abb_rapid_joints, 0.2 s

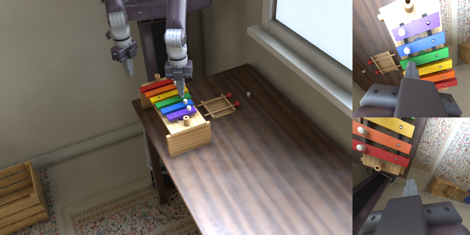R joints -3 41 4 128 2 7 -44, 355 -170 935, 1 0 -100, 71 -70 0, 0. L joints -22 56 13 81 0 31 8, 469 17 891, 0 0 -100, -24 -97 0, 0. Torso joints 786. Base. Camera 1608 -56 1743, -76 3 -65, 12 99 -10
T_ROB_R: MoveAbsJ [-3.4,41.3,4.0,127.7,2.2,7.3,-44.4], vmax, fine, tool0;
T_ROB_R: g_MoveTo 0.0;
T_ROB_L: MoveAbsJ [-22.0,56.1,12.9,81.1,0.4,30.5,7.6], vmax, fine, tool0;
T_ROB_L: g_MoveTo 0.0;
Set_torso [786.3];
Set_base [0.0,0.0,0.0];

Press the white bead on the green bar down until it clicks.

T_ROB_R: MoveAbsJ [-3.3,41.3,3.8,127.4,2.1,7.9,-44.4], vmax, fine, tool0;
T_ROB_L: MoveAbsJ [-22.0,57.3,13.0,80.3,0.5,30.1,7.5], vmax, fine, tool0;
Set_torso [785.0];
Set_base [0.1,-0.1,0.0];
